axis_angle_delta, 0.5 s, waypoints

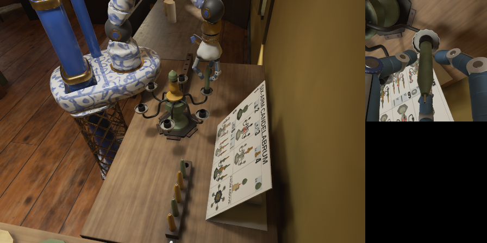R 313 -333 988, -3 2 -100, 97 -25 -4, 27, tips 0 -22 146, 18 11 146, -19 11 146. Base. Camera -67 -1019 1551, 24 64 -72, 91 -40 -5

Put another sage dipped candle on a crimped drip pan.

position: 0.0 0.0 2.6; gripper: 3.1; thumb: 0.0 -0.2 0.0; index: 0.2 0.0 0.0; middle: -0.1 0.1 0.0
base: 0.0 0.0 0.0
